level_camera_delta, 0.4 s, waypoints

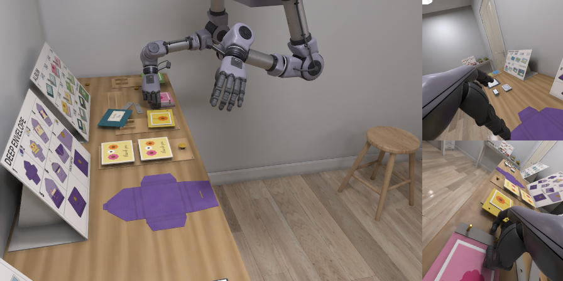R -216 743 1569, 6 100 2, 12 1 -99, 17, tips 16 24 109, 23 68 110, 5 43 72, -11 40 64, -27 37 58. L 25 452 987, -33 87 -36, -11 34 93, 96, tips 15 12 123, 26 -105 124, 5 -106 125, -16 -106 122, -40 -102 103. Base. Camera 752, 1 50 86, 100 -3 0

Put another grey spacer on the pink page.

R501491499500500500501t500500500i500501500m500501503r500500501l500500501 L500500500 B500500500
